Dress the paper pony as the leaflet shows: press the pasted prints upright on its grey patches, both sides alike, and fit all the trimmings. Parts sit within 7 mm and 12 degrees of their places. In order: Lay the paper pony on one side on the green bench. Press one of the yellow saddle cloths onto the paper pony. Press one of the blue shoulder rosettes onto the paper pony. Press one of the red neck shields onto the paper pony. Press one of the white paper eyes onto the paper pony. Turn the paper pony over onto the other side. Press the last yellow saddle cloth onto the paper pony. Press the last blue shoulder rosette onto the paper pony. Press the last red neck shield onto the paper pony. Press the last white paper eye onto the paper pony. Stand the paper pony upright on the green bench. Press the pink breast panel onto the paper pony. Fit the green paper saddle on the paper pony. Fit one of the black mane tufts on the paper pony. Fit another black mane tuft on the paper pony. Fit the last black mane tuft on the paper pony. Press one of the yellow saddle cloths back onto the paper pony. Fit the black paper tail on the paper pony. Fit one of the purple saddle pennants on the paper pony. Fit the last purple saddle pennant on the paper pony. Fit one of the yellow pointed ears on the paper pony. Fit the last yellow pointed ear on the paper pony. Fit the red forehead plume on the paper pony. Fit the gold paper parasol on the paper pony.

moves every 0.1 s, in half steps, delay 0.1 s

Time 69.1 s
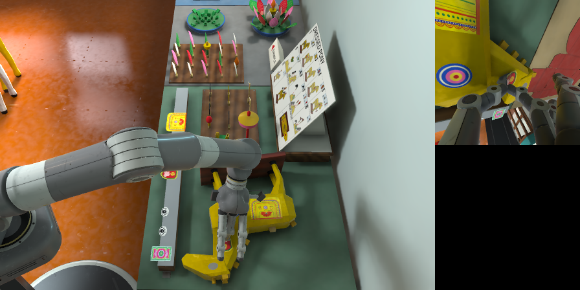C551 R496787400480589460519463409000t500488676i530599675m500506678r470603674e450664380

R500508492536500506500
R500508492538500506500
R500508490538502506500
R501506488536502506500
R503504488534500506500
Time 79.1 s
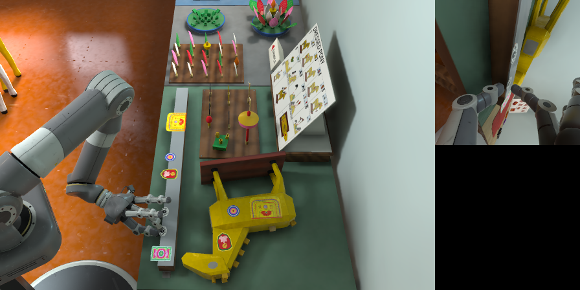C551 R440801412585536462541409505013t500481675i530625656m500517678r470625657e421686450

R506486498
R504478498
R504472500
R506466500
R510454498502502500500t500501500
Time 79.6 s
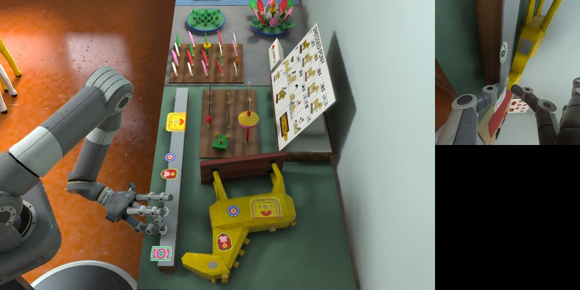C551 R441795412585537463542409505014t500480676i530625656m500517678r470625657e422681448

R516444495504508502500
R525454485506520506500
R535470480508528508500
R541478478508532508500
R543478478508534508500e540450412
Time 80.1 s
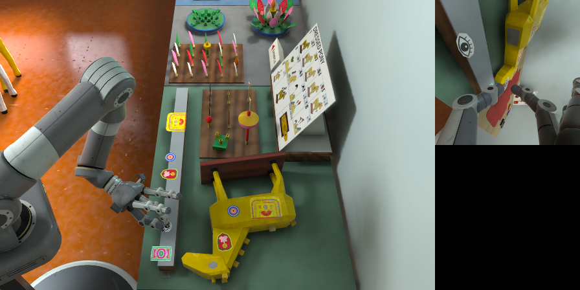C551 R448784408576543452546411493013t500481676i530625656m500517678r470625657e427663436

R543478480510534510500e534454409
R545478478510534510500
R545478478510534508500
R543480480508534508500
R545480480508534508500
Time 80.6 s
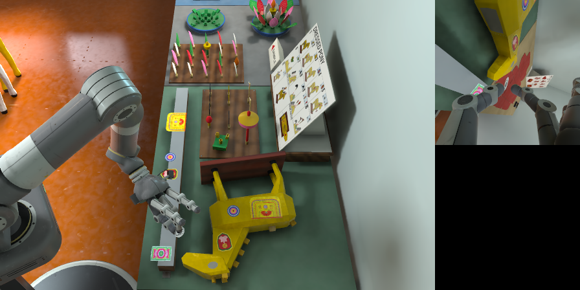C551 R459779402553554434547417470013t500481676i530625656m500517678r470625657e435651413

R547482478508534508500t500500501
R545484476508534508500
R543488476508534508500
R543490476508534508500
R543494476506534508500
